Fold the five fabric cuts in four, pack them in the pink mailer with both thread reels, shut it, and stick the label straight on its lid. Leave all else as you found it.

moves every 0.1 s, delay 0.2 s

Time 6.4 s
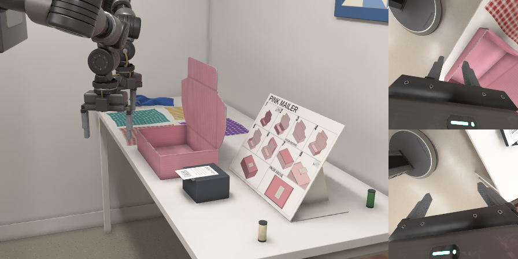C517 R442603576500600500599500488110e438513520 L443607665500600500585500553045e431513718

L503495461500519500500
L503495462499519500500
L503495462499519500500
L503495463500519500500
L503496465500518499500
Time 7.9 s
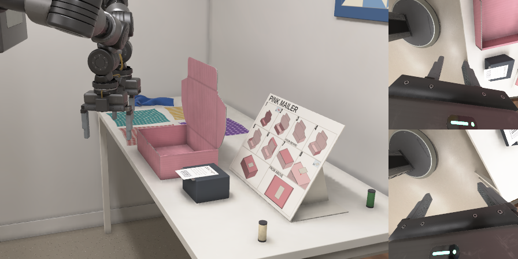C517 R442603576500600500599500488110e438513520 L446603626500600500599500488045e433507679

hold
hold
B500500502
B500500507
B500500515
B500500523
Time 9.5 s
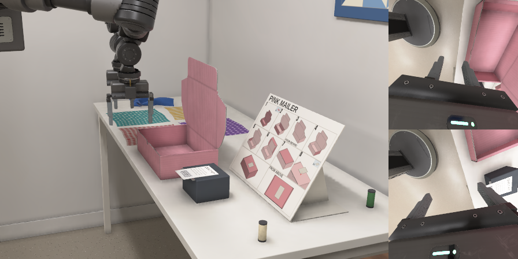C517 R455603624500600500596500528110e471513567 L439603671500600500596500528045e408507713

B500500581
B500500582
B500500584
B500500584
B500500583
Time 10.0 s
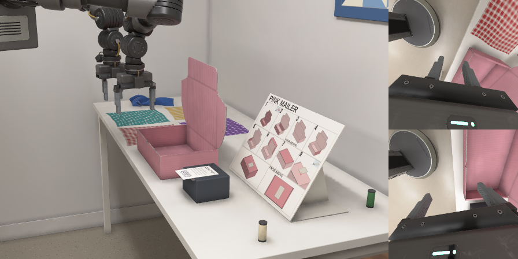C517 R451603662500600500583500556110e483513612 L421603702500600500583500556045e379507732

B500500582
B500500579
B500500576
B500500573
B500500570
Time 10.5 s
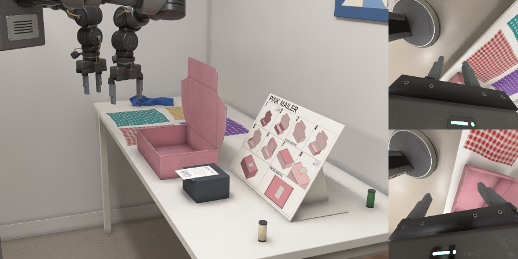C517 R437603693500600500565500576110e482513658 L398603724500600500565500576045e346507742

B500500565
B500500559
B500500553
L501500499 B500500546
R501500499 B500500540
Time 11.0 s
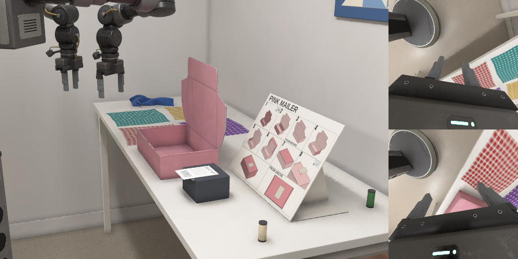C517 R418603718500600500543500590110e471513693 L372603737500600500543500590045e319507742

B500500533
B500500525
B500500517
R501500499 L501500499 B500500510
B501500504
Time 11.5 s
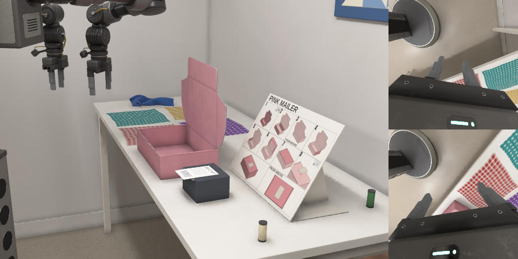C517 R409603726500600500534500594110e462513709 L361603741500600500534500594045e306507740

B507500500
B516500499
B525500499
B533500500
B542500500
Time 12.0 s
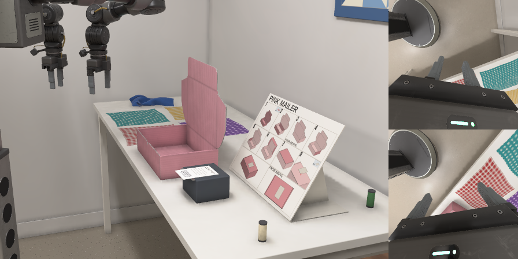C517 R409602731500600501534499594110e463513715 L361602746500600500534500594045e307508746

B549500500
B555500500
B561500500
B564500499
B566500499
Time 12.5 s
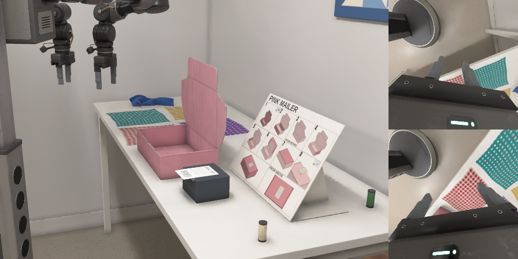C517 R412603759500600500534500594110e465513743 L364602774500600500534500594045e309508773

B568500500
B567500500
B566500500
B564500500
B558500500
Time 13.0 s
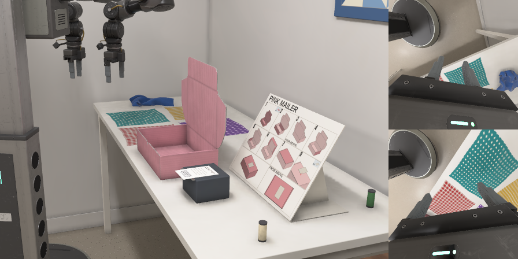C517 R416603799500600500534500594110e469513779 L368603814500600500534500594045e313508810

B553500500
B547500500
B540500500
B531500500
B523500500
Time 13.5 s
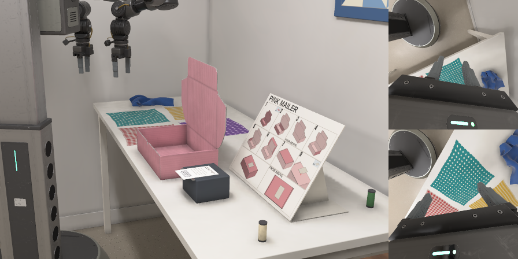C517 R418603824500600500534500594110e471513806 L370603838500600499534501594045e315508837

B514500500
hold
hold
hold
L500499499
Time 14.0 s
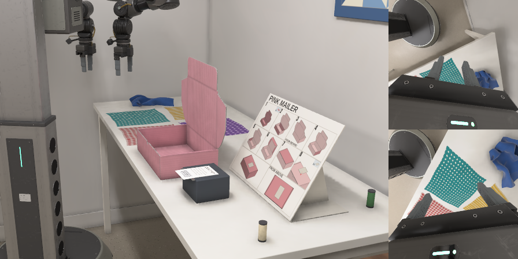C517 R419603830500600500534500594110e472513813 L371603845500600500534500594045e316508844

hold
hold
hold
hold
hold
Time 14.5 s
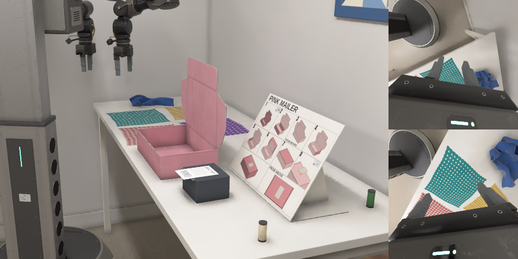C517 R419603830500600500534500594110e472513813 L371603845500600500534500594045e316508843

B500500497
B500500489
B500500478
B500500467
R502500498 B500500458
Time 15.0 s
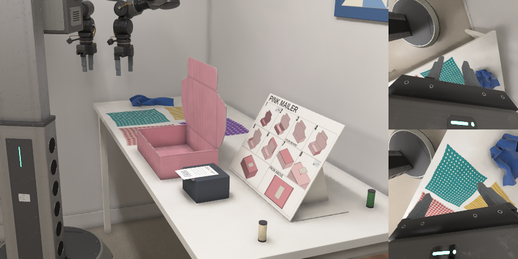C517 R422603826500600500538500593110e475513809 L375603843500600500538500592045e319507844

L502500498 B500500450
B500500442
B500500435
B500500429
R501500499 L501499499 B500500425
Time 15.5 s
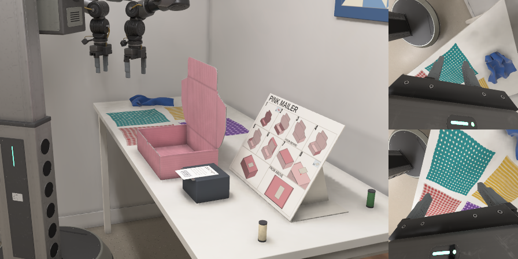C517 R439603809500600500554500584110e487513781 L396603835500600500554500584045e342508846

B500500422
B500500420
B500500420
B500500421
B500500423
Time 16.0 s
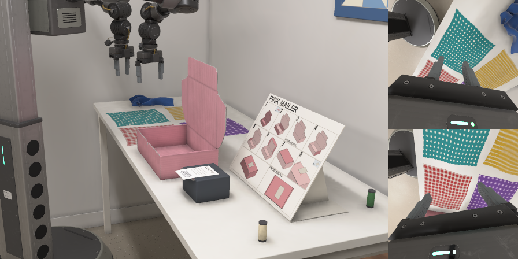C517 R457603777500600500576500564110e494513736 L423603814500600500576500564045e375508841

B500500427
B500500431
B500500438
L499500501 B500500446
R499499501 B500500454
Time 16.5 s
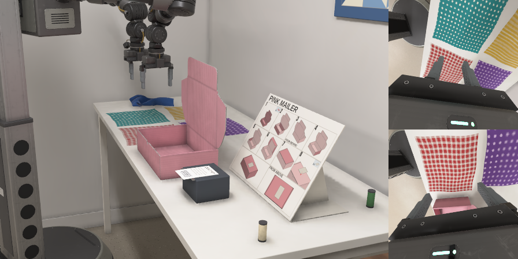C517 R464603745500600500591500542110e490513695 L442603789500600500591500542045e402508828

R499499502 B500500463
B500500473
B500500483
R500500502 L499500502
hold
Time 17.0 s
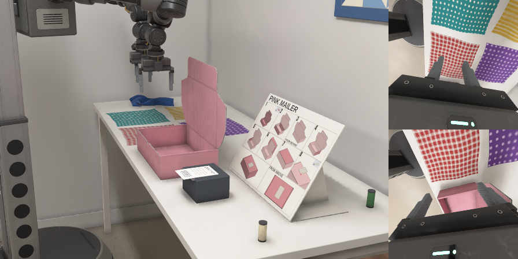C517 R465603729500600500595500530110e484513677 L448603776500600500596500530045e414508819

hold
hold
hold
hold
hold
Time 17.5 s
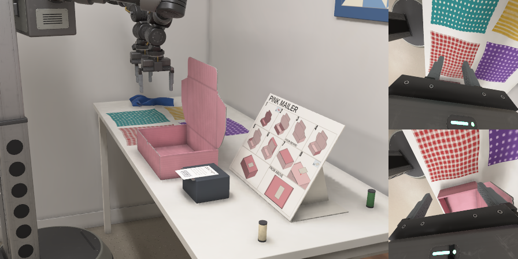C517 R465603730500600500595500530110e484513677 L448603777500600500595500530045e414508820

R500505500e500505500 L500505500e500505500
R500513501e500513500 L500513501e500513500
R500522500e500521500 L500522500e500521500
R500526500e500525500 L500526500e500525500
R500527500e500527500 L500527500e500527500
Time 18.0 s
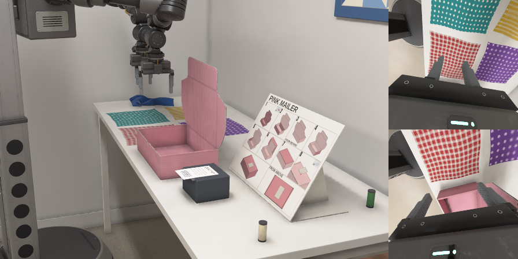C517 R465608730500600500595500530110e484517677 L448607777500600500595500530045e414512820

R500524500e500525500 L500524500e500524500
R499517500e500519500 L500517500e500519501
R499508500 L499508500
hold
hold
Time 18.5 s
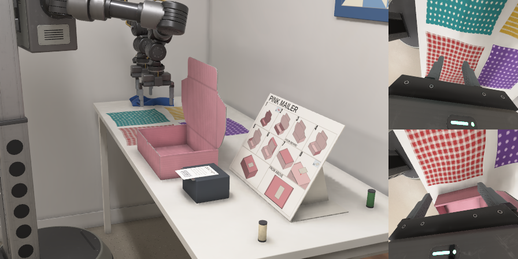C517 R465618730500600500595500530110e484528677 L448618777500600500595500530045e414523820

hold
hold
hold
R500505500500500500460 L501505500
R499511501500500500460e501500504 L501511500
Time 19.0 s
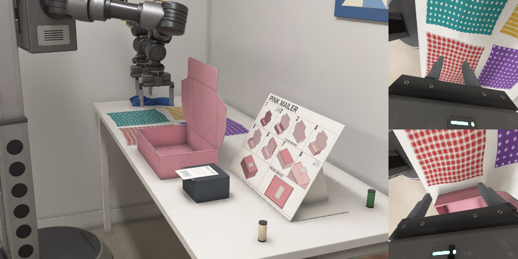C517 R465618730500600500595500530110e484528677 L448618777500600500595500530045e414523820

R499520501500500500460e500504508 L502520500
R500527502500500500460e499511507 L503528501
R500533502500501500465 L504533501
R500535502 L504535501
R499535502 L504535501500501500500
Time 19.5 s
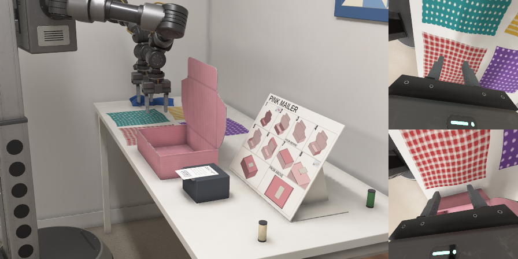C517 R465629730500600500596500530050e483532680 L449628777499600500595501530045e413530817

R499534502 L503535500
R499533502 L503534501e493531489
R500531502 L503531501500500499500e491533491
R500524502 L502525501e493526491
R500515502 L501516500
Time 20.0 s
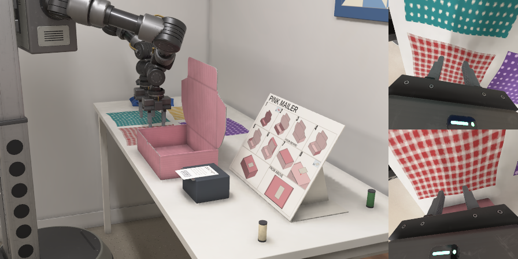C517 R464646731500600500596500529044e480544682 L451646777499600500596501529045e411545811

R500508500 L501508500
hold
hold
hold
hold
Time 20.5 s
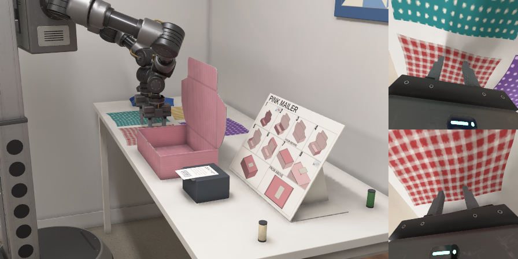C517 R465650732500600500596500529044e480546683 L451650777500600500596500529045e410548809

R499501500 L500501500
L499502500
R499502500 L499503500
R500502500
R500503500 L500503500
R500503500 L500503500
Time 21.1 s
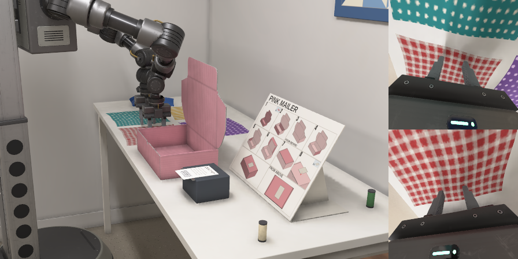C517 R464651732500600500596500529044e479547683 L451651777500600500596500529045e410549808

R500503500 L500503500
R500502500 L500502500
R500502501 L499503500
R500502501 L499503500
R500503500 L500503500
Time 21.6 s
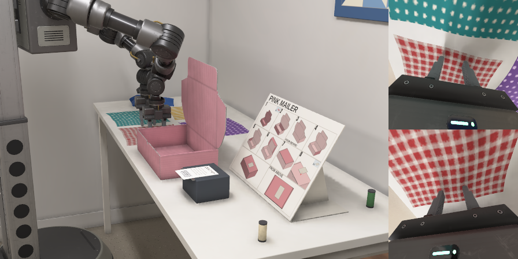C517 R465652732500600500596500529044e479548683 L451653777500600500596500529045e409550808

L500502500
R499502500 L500502499
R499502500 L500502499
R500503500 L500503500
R500502500 L500503500
